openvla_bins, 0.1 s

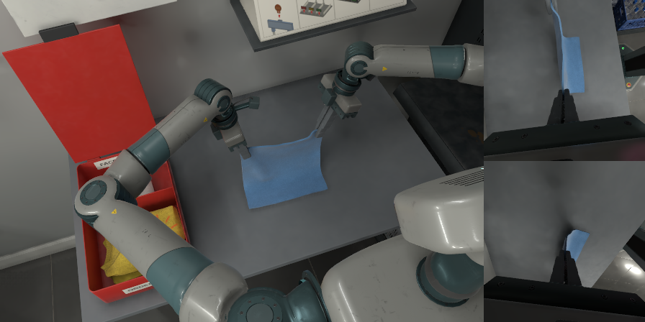R 225 -85 1180, -25 64 73, 40 76 -52, 3. L 10 -22 1152, 30 49 82, 30 77 -57, 3. Base. Camera 1126, -6 -55 -83

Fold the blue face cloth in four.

127 126 137 128 128 128 1 126 126 137 128 128 128 0 128 128 128
